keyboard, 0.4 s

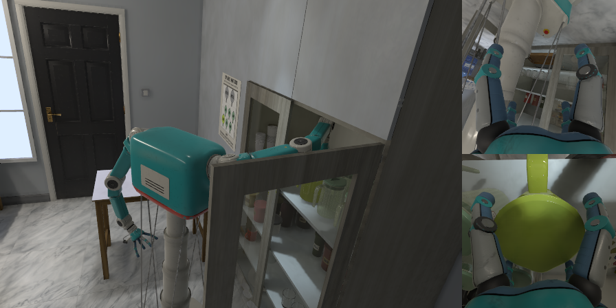R 504 589 1381, 1 100 0, 45 0 89, 126, tips 0 -82 118, 81 0 118, 0 82 117, -83 0 117. L -410 1227 1409, 68 69 -23, -46 66 59, 126, tips 0 73 123, 73 0 123, 0 -73 123, -73 0 123. Base. Camera 1911, 3 38 92, 100 -8 0

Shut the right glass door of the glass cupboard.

R> a6 r16 s2 i2 l6
